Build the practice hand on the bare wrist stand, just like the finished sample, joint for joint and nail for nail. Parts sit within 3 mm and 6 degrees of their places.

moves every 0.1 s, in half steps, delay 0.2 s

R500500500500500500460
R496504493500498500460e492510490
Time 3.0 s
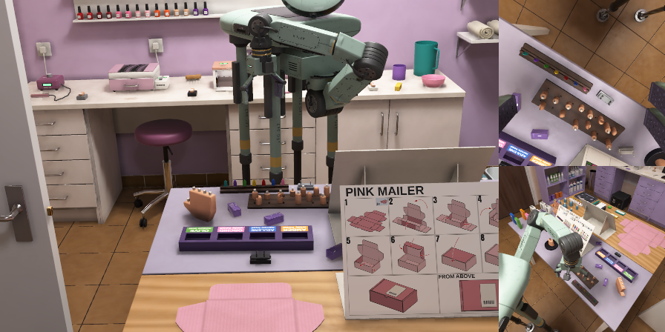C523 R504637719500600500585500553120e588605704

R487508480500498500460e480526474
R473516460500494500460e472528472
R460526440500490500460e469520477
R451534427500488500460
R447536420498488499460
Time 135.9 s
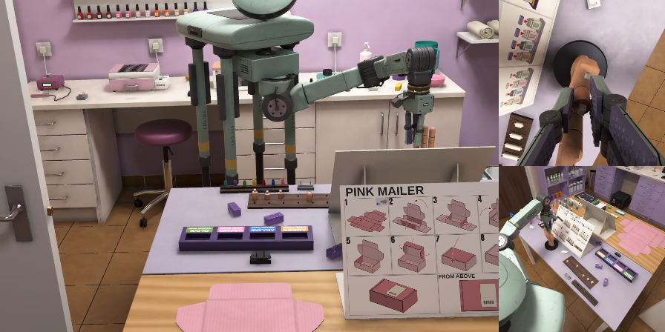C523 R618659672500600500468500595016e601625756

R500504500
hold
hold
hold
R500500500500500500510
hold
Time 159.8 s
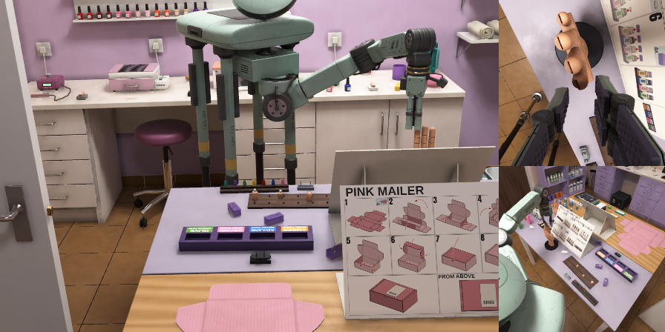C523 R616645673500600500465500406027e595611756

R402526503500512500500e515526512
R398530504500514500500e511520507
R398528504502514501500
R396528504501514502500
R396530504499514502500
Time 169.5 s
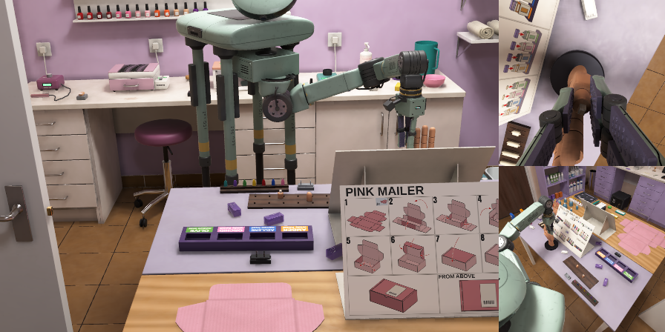C523 R613661672501600500467501595016e602627758

R500504500
hold
hold
hold
R500500500500500500510
hold
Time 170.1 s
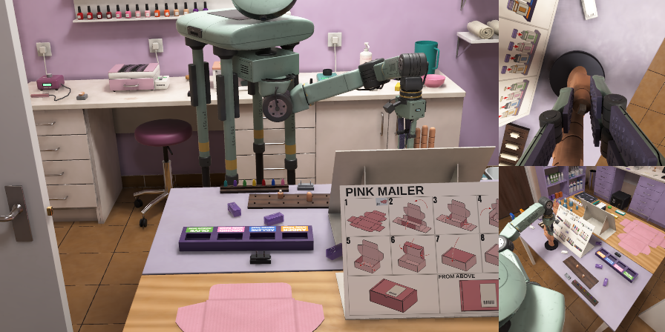C523 R613663672500600500467500595016e602628758

hold
hold
hold
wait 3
R500486500
R498470499
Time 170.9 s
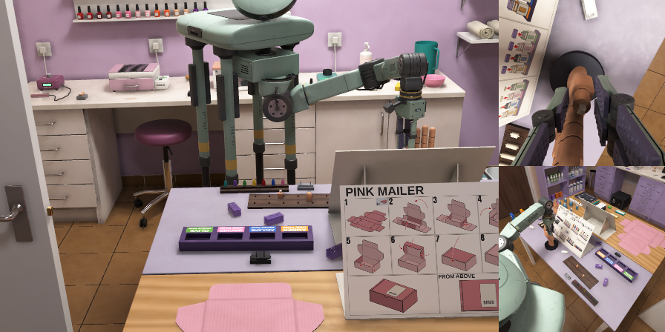C523 R613663672500600500467500595026e602628758

R492460500
R483462502500498500500
R462478502500496500500
R437498504502494501500
R416514505502492501500
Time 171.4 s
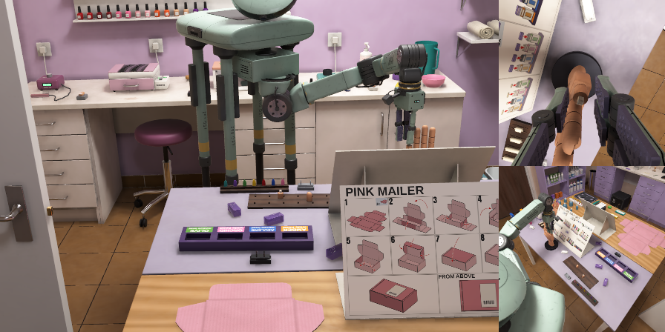C523 R611655672500600499467501594026e601624757

R401520507499492502500
R399522508499492502500
R397524508499490502500
R395526505499490502500
R397526506501492502500
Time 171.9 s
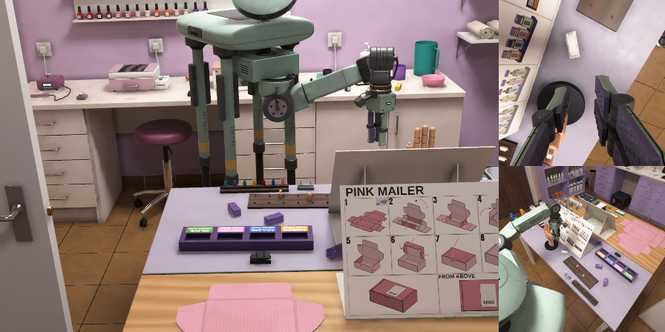C523 R588658674501600500460500592026e601623760

R397524506501492502500
R395524505500490500500
R395524505499490502500
R397526508499490502500e493504457
R397530508499490502500e494518445
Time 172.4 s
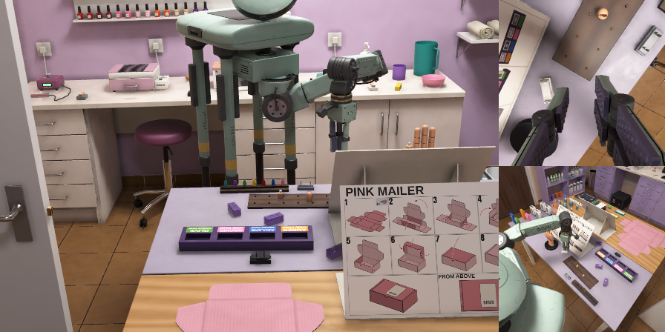C523 R560665676501600500452500588026e599620755

R397532506499492502500e488508443
R400538505499492502500e484516434
R406544504499490502500e486532428
R414552504501492502500
R426554505501492502500
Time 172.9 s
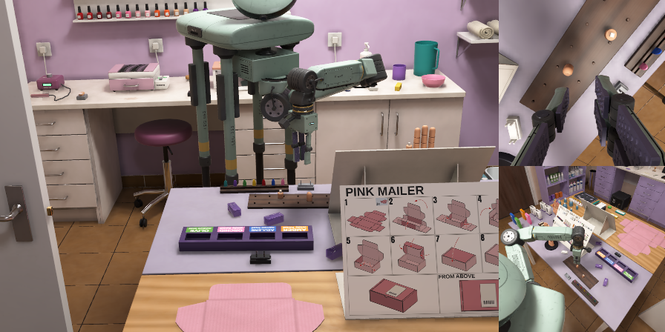C523 R531674678501600500444501583026e595622740

R447550505
R470542503
R489528501
R498518499
R501508498498498499500
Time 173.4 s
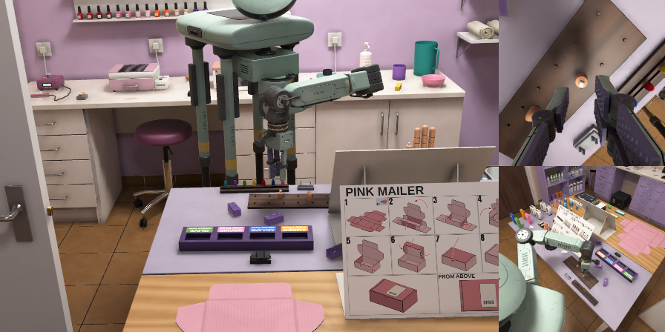C523 R515686679500600501440500580026e591626727

R500504500
R500502500500500500500
hold
hold
hold
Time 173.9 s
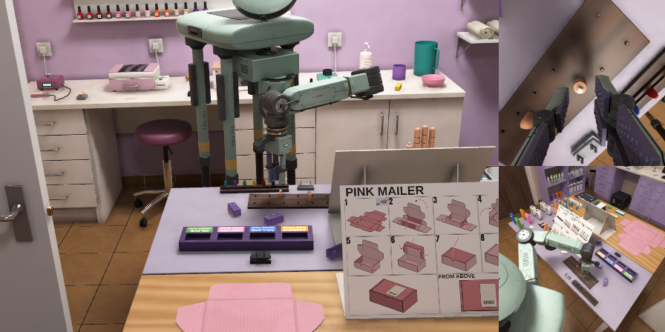C523 R514690679500600500439500579026e591627726

R502510499
R504522499
R502532499
R502534501
R500536500
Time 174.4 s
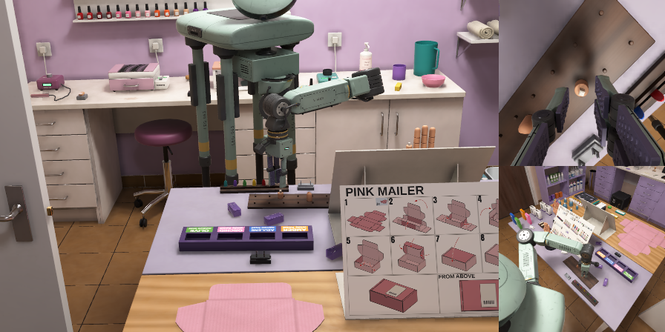C523 R514693679500600500439500579026e591628726

R500532500
R500524500
R500514500
R500506500
R500502500
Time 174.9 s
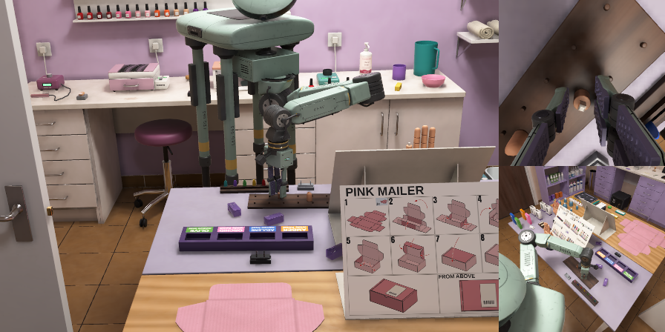C523 R514701679500600500439500579026e592632725

hold
hold
R500500500500500500473
hold
hold
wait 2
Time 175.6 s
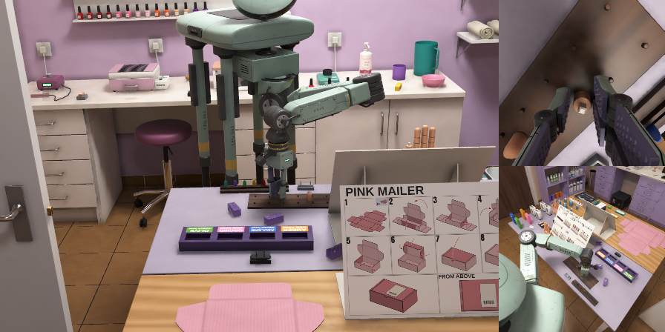C523 R514702679500600500439500579021e592632725

hold
hold
hold
hold
hold
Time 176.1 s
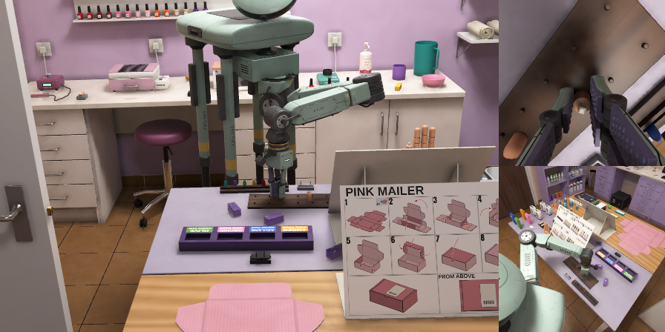C523 R514702679500600500439500579017e592632725

R500484500
R502466499
R517444498500502500500
R533428498500504500500
R548418498500506500500
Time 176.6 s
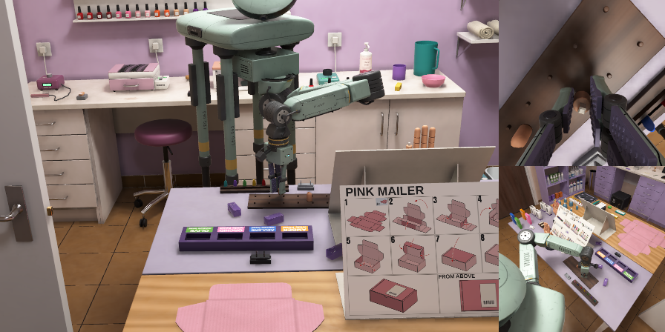C523 R515697679500600500440500580016e592630726

R561414497502508501500
R569420496502508499500
R580424494501510498500
R588436494501510498500
R597446494502508501500
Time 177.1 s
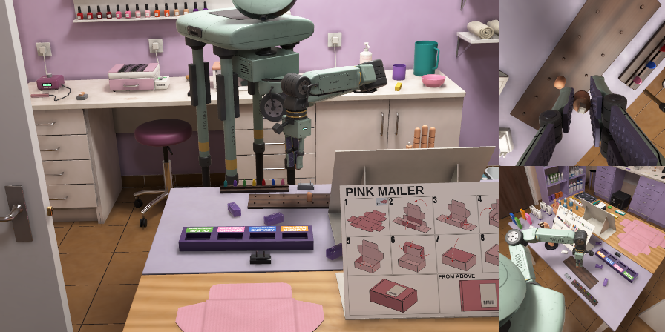C523 R531675678500600500445500584016e596624738

R601454492502508501500
R603460492501508498500
R603464494499508498500
R605464495501510498500e501482537
R603464492501510498500e496474532
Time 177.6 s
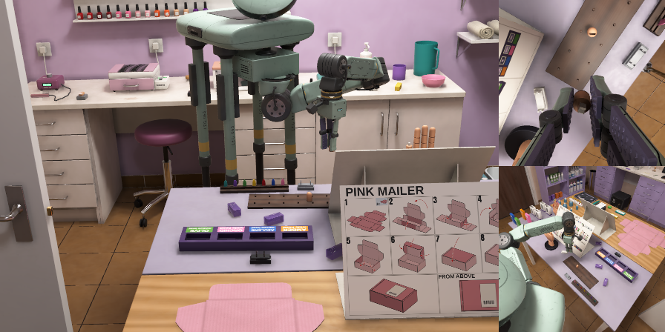C523 R557661676499600500452499588016e600625750

R603464492499508498500
R605464493499508498500
R603464492501508498500
R605462493501508498500
R601466492501508498500
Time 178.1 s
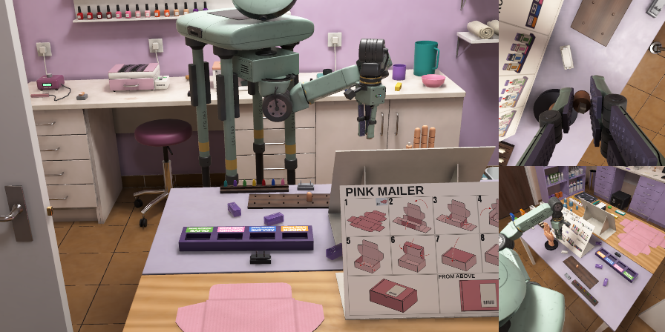C523 R586651674499600500460500592016e600623757

R593470493501508498500
R580476494499508498500
R553494495
R532510496
R513518497
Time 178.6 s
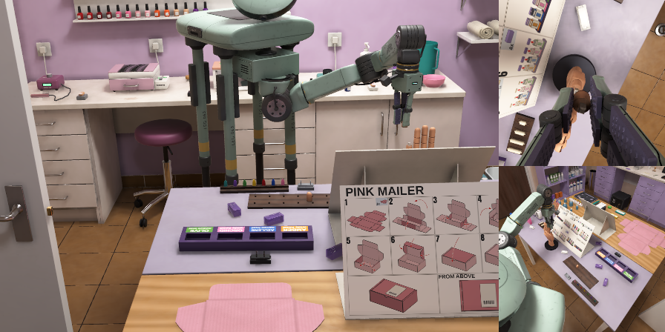C523 R610642672499600500467500594016e599621753

R502516499501500498500e500494508
R500510500e496484509
Re496488507
hold
hold
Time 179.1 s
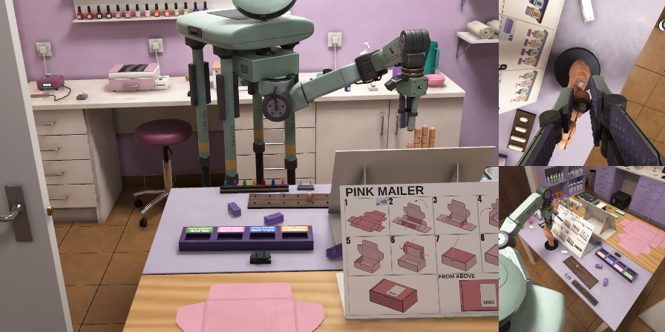C523 R613646672500600500467500594016e599620754

hold
R500508500
R501518498
R501524498
R500526500
R500526500
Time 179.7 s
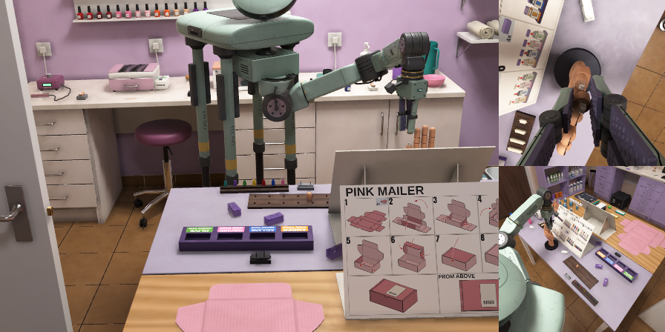C523 R613648672500600500467500594016e599620754

R500524500
R500518500
R500514500
R500512500
R500512500
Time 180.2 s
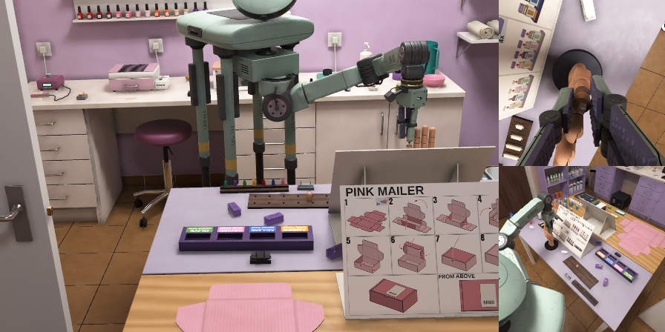C523 R613654672500600500467500594016e601624756

R500510500
R500508500
R500506500
R500504500
R500502500
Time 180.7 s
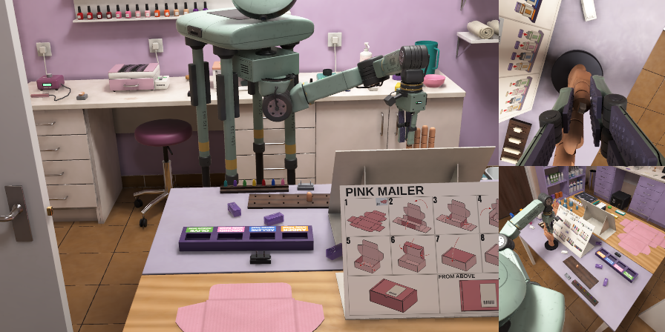C523 R613657672500600500467500594016e601625757

hold
hold
R500500500500500500510
hold
hold
hold
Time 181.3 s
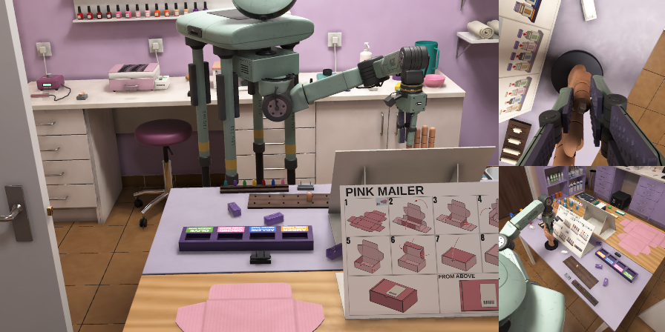C523 R613658672500600500467500594019e601625757

hold
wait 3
R500486500
R498472499
R492466500500502500500
R481472501500506500500
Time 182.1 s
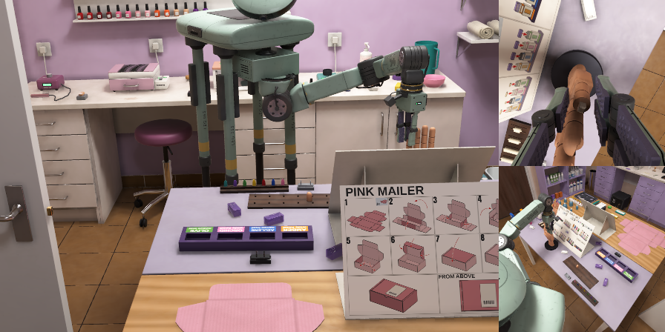C523 R613657672500600500467500594027e601625756

R461492500500516500500
R440512501500524500500
R425526503500530500500
R417532503500534500500
R411534501501536502500
